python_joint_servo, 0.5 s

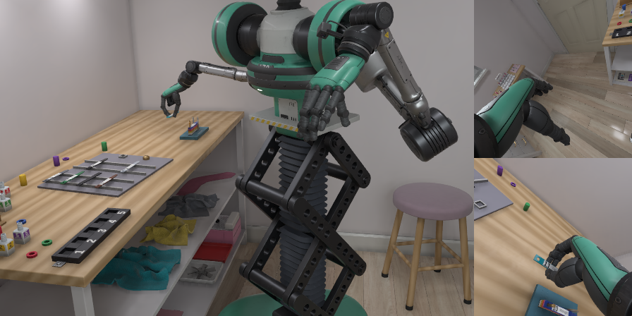R joints -47 19 83 91 67 -59 -21, -9 -739 118, 2 -3 -100, 61 -79 4, 9, tips 15 34 124, 23 58 125, 7 58 125, -10 42 56, -22 42 51. L joints -4 44 50 138 65 -109 9, 321 404 333, 0 0 -100, -100 0 0, 96, tips 15 12 123, 21 -106 124, 4 -106 125, -13 -107 122, -28 -104 102. Torso joints 299. Base. Camera 1012 1027 576, -58 -75 -31, -79 62 -4
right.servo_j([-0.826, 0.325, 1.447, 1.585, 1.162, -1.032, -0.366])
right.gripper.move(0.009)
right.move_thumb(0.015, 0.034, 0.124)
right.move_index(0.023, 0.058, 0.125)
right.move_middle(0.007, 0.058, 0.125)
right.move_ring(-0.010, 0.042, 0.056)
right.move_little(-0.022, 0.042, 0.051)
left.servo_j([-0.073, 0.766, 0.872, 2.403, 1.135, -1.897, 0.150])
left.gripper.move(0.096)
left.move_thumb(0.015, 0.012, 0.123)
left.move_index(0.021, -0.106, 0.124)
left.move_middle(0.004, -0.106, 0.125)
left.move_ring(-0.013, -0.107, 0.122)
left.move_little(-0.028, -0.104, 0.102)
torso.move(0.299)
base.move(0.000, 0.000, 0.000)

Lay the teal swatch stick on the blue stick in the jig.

right.servo_j([-0.864, 0.337, 1.568, 1.318, 1.352, -1.065, -0.703])
right.gripper.move(0.000)
right.move_thumb(0.016, 0.050, 0.119)
right.move_index(0.022, 0.051, 0.122)
right.move_middle(0.006, 0.049, 0.121)
right.move_ring(-0.011, 0.043, 0.056)
right.move_little(-0.021, 0.041, 0.051)
left.servo_j([-0.073, 0.767, 0.871, 2.402, 1.134, -1.896, 0.151])
